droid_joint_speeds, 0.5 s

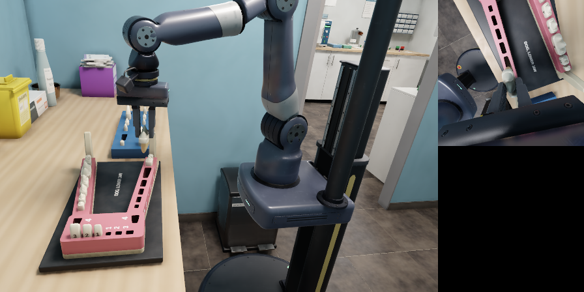R joints -15 22 80 -1 79 113, 475 111 163, 0 -1 -100, 99 -13 0, 20. Torso joints 500. Base. Camera 457 803 453, -22 -88 -42, -98 20 8

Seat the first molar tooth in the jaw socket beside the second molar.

[-0.04, 0.09, 0.19, 0.00, -0.29, 0.06, 1.00, 0.000, 0.000, 0.000, 0.000]
